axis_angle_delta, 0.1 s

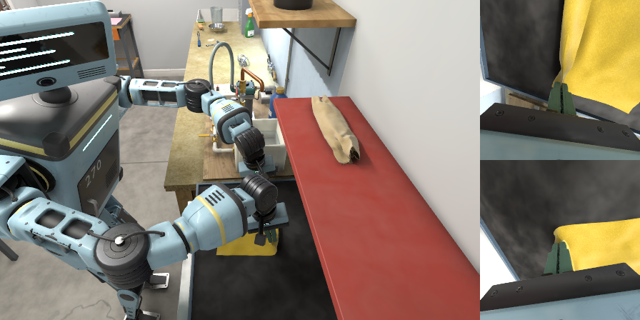R 645 -152 51, 24 4 -97, -96 -15 -24, 2. L 614 43 44, 24 3 -97, -96 -15 -25, 2. Base. Camera 590 -599 746, -6 74 -67, 100 9 0

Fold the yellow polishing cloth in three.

right position: -1.3 -0.2 -0.1; rotation: -0.20 0.98 -0.06 3.6; gripper: 0.4
left position: -0.8 -0.1 -0.1; rotation: -0.06 1.00 -0.01 3.6; gripper: 0.0
base: 0.0 0.0 0.0
